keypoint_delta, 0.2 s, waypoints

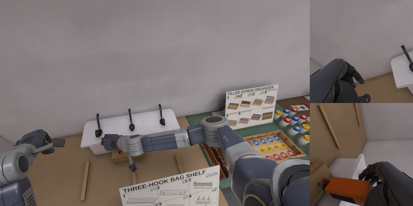R -208 645 347, -13 74 66, -98 0 -19, 64, tips 15 7 124, 21 86 125, 4 87 125, -12 87 122, -28 89 109. L -415 492 247, -14 97 22, 51 26 -82, 13, tips 15 -27 124, 15 -67 126, 6 -43 74, -10 -41 66, -22 -39 60. Base. Camera 1707, 0 71 70, 100 0 0

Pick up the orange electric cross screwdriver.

R502521500t500500500m500500500r500500500l500502500 L500500500501501496497499504t500500500i500500500m500500500r500500500l500500500 B500500501
